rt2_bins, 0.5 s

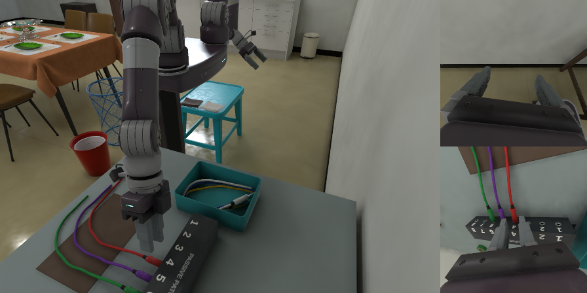R 298 -679 82, 15 -30 -94, 0 95 -31, 24. L 208 463 101, 79 -4 -61, -14 -98 -11, 94. Base. Camera 552 -912 559, -31 74 -59, 92 39 0

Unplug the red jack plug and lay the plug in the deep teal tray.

0 133 118 98 128 128 128 189 128 128 128 128 128 128 0 128 128 128
